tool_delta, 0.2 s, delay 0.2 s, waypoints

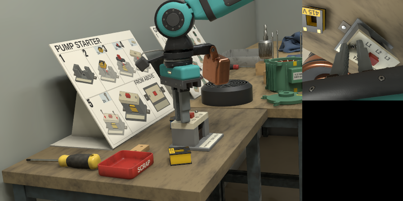R 51 251 988, 0 100 0, -42 0 91, 15. Camera 1090, -2 21 98, 100 9 0

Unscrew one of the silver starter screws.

R500500500500500516485
